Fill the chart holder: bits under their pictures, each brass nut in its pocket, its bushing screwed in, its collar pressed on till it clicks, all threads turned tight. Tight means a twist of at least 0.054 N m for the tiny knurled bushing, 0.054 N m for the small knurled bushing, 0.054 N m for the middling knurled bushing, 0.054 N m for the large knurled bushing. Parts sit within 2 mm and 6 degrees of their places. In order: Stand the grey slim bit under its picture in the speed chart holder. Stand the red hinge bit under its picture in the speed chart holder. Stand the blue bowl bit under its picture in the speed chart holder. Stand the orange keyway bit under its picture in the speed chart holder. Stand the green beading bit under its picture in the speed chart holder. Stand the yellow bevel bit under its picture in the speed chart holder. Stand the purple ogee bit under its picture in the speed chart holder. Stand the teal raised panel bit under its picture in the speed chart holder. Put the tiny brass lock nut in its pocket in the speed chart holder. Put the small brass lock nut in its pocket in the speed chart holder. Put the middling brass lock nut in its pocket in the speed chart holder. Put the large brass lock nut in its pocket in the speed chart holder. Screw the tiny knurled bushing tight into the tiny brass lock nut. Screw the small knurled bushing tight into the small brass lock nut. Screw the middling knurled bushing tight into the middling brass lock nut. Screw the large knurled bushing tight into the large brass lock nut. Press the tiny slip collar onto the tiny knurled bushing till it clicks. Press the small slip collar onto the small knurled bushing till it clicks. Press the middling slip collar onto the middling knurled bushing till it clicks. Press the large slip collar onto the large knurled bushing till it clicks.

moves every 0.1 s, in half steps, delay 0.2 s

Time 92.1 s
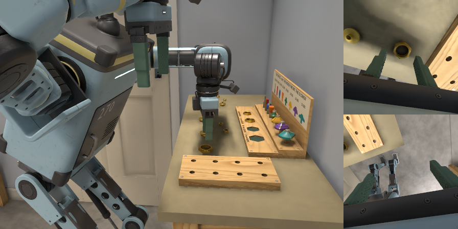C520 R491527375500600500475500403110e446507322 L522588442499600500501500400054e538538518

hold
hold
L500518500500506500500
L500538500500512500500
L500544500500512500500
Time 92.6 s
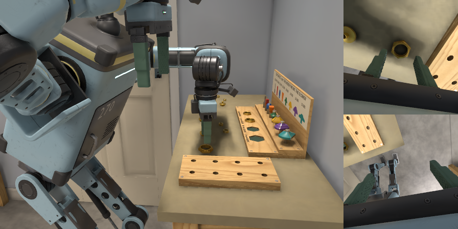C520 R491527375500600500475500403110e446507322 L521589441499600500501500400054e538538516

L502536499500508500500
L500520500
hold
L500500500
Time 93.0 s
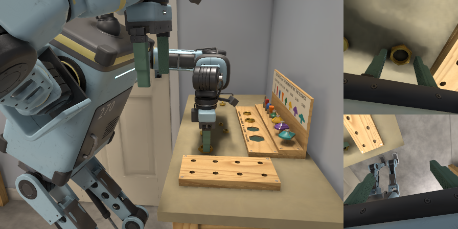C520 R491527375500600500475500403110e446507322 L522597441499600500493500400054e538542516

L500500500500500500460
L500500500500500500460
L500500500500500500460
L500500500500500500490
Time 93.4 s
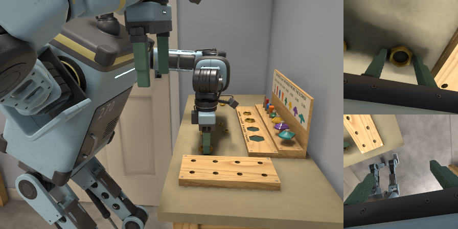C520 R491527375500600500475500403110e446507322 L521598441499600500493500400048e537543516

L500500500500500500490
L500500500500500500490
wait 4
L510482507500496500500
L526464516500492500500
L554460535500484500500
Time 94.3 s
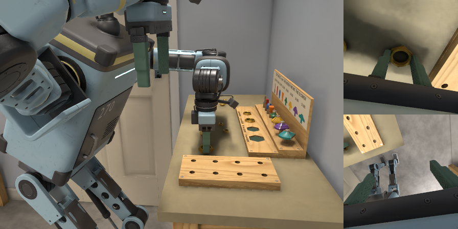C520 R491527375500600500475500403110e446507322 L522597441499600500493500400040e537543516

L579470552500478500500
L590478561500474500500
L594484563500472500500e494486561
L594490563500472500500e492486555
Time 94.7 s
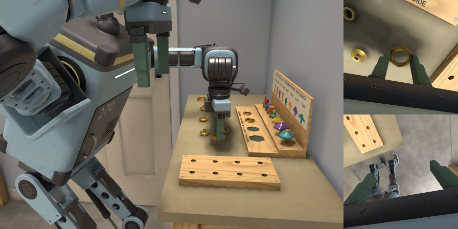C520 R491527375500600500475500403110e446507322 L535590450499600499506499400040e538539525

L594492563500472500500
L591494562500472500500
L586500559502474499500
L562512542502482499500
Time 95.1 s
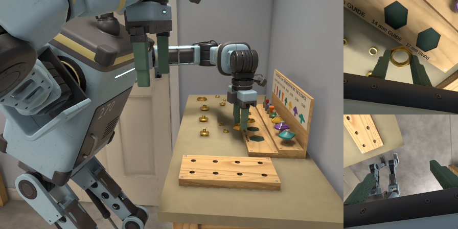C520 R491527375500600500475500403110e446507322 L555588463499600499527499404040e536537536

L536520523502488499500
L515514511
L504504502
L500500500
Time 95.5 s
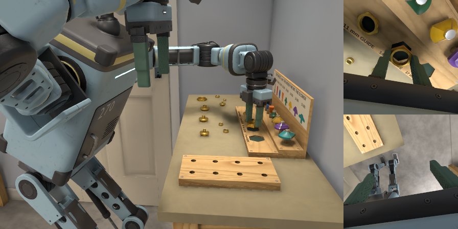C520 R491527375500600500475500403110e446507322 L567590470499600500539500408040e535538540

hold
L500502500
L500506500
L499510498
L499510498
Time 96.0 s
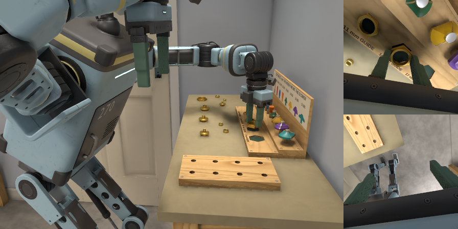C520 R491527375500600500475500403110e446507322 L567591471499600500539500408040e535538540

L500510500
L500510500
L500512500
L500508500
